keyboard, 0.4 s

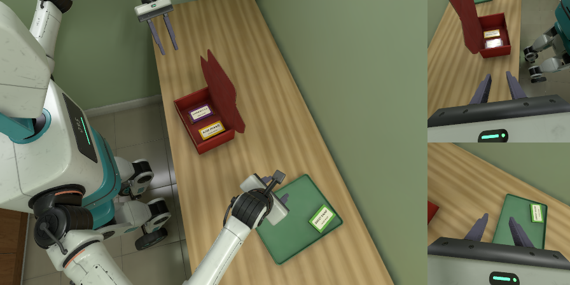R 174 718 168, 45 81 37, 62 2 -78, 61. L -198 650 708, 26 82 -51, -89 0 -45, 44. Base. Camera 1685, -3 91 42, 100 3 0

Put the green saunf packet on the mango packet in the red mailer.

R> d90 f9 s64 i2 q3 l2
